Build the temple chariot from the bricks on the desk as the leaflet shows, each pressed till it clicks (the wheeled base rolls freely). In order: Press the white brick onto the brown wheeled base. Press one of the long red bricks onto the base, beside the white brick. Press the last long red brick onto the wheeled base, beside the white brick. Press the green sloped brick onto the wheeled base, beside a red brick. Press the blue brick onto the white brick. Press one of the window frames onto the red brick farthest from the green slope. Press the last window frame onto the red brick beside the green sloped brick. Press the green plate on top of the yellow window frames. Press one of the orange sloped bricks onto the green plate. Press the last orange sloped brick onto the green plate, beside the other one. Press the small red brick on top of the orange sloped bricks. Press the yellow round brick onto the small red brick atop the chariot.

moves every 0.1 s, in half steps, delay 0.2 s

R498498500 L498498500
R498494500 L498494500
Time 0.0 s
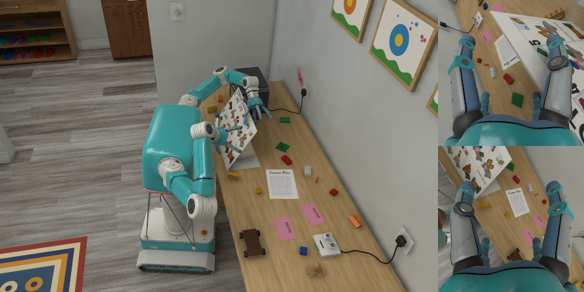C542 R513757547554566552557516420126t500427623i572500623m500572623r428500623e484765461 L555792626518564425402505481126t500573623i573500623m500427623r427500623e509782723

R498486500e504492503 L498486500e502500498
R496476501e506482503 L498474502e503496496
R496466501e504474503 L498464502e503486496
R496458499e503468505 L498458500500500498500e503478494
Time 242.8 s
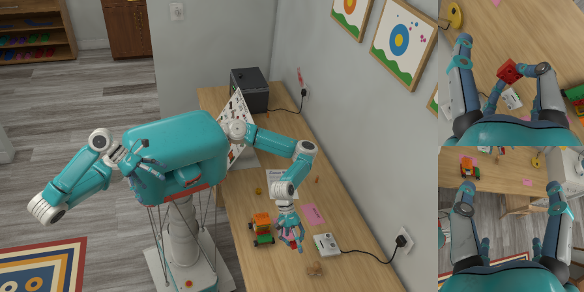C542 R445720450571566477456516412126t500427623i572500623m500572623r428500623e360732434 L572798443523582448403513478024t500519622i576500622m500481622r419500620e594765533

hold
hold
L498498503
hold
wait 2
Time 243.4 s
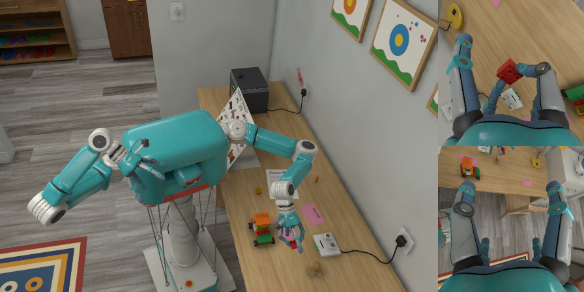C542 R445720450571566477456516412126t500427623i572500623m500572623r428500623e360732434 L572799443523582448403513478024t500519622i576500622m500481622r419500620e595765534

B494500500
B483500500
B471500500
B459500500
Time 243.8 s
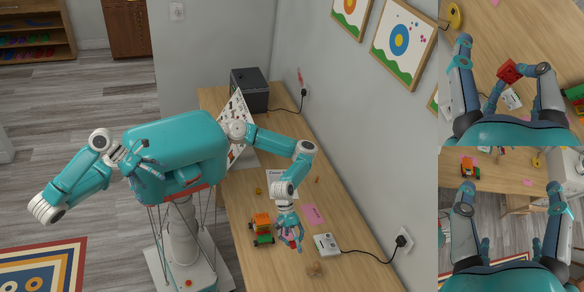C542 R445720450571566477456517412126t500427623i572500623m500572623r428500623e360732435 L572799443523582448403513478024t500519622i576500622m500481622r419500620e594766535

B449500500
B444500500
B440500500
B440500501
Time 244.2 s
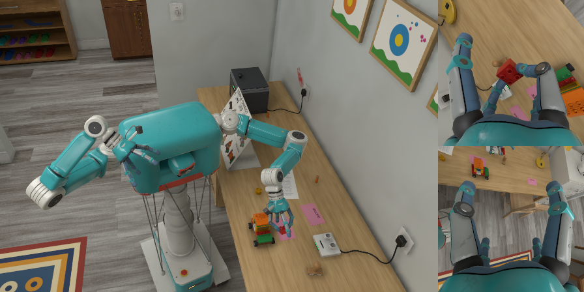C542 R436720470571566477456516412126t500427623i572500623m500572623r428500623e353732451 L563799463523582448403513478024t500519622i576500622m500481622r419500620e587765551

B444500501
B452500501
B461500501
B474500501
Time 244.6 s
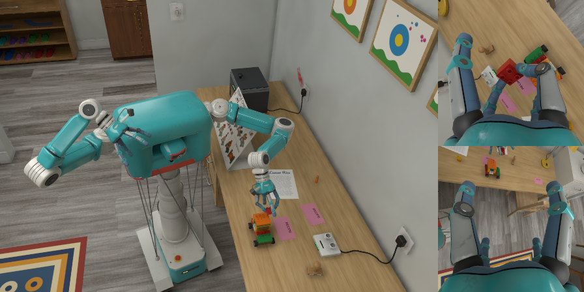C542 R426720491571566477456516412126t500427623i572500623m500572623r428500623e342732474 L554798483523582447403513478024t500519622i576500622m500481622r419500620e576765574

B487500501
hold
hold
hold
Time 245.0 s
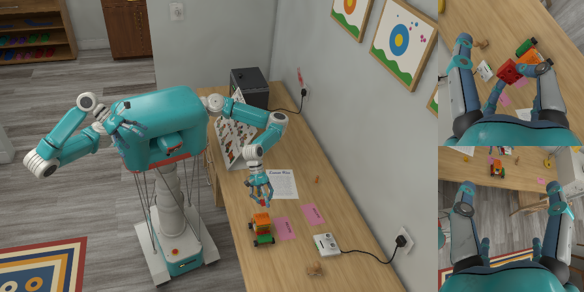C542 R421720502572566476456516412126t500427623i572500623m500572623r428500623e337732485 L549798494523582447403513478024t500519622i576500622m500481622r419500620e571766585

hold
L500512500515500507500 B500500500
L502530497532500514500
L502538497541500519500
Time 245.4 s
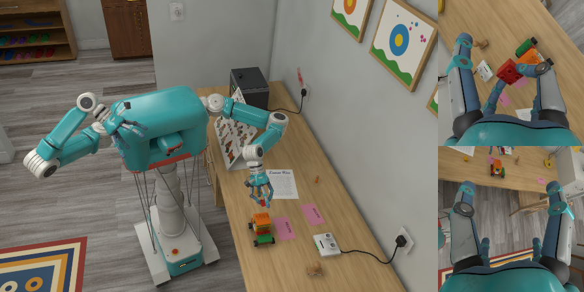C542 R421720502571566477456516412126t500427623i572500623m500572623r428500623e337732485 L549799494522583449403513478024t500519622i576500622m500481622r419500620e571766585

L502542497545500520500
L500540497544500519500
L500536497538500517500
L501530498530500513500
